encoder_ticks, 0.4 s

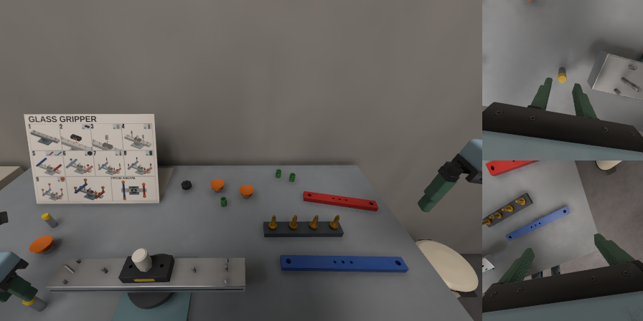R joints 145 74 -102 116 -75 102 -126, 402 -384 263, 0 1 -100, -21 -98 -1, 110. L joints 122 94 -108 126 85 -82 33, 336 447 85, -1 -1 -100, 2 -100 1, 38. Torso joints 430. Base. Camera 188 0 533, 79 0 -61, 0 -100 0
3694,2895,889,3367,1199,3206,620,110,3437,3116,824,3476,3011,1110,2423,38,430,0,0,2048

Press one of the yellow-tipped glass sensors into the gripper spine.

3694,2895,889,3367,1199,3206,620,110,3408,3102,805,3464,2983,1148,2430,38,430,0,0,2048
